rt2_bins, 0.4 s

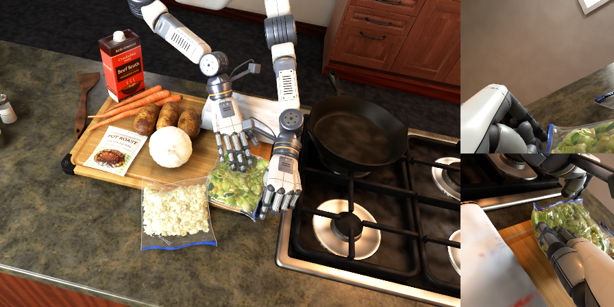R 468 216 15, -7 13 -99, 88 48 0, 29, tips 56 104 74, 26 143 97, 4 154 102, -18 145 97, -40 123 85. L 691 325 45, 53 -9 -85, -85 -13 -51, 0, tips 21 -44 80, 17 -48 125, 6 -44 74, -10 -40 66, -22 -39 59. Camera 1151 276 741, -66 -7 -75, -21 97 10

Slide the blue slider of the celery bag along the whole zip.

0 128 128 128 128 128 128 184 128 128 128 128 128 128 129 128 128 128 128 128 128 128 128 127 129 128 128 128 128 255 128 128 128 128 128 128 128 128 128 128 128 128 128 128 128
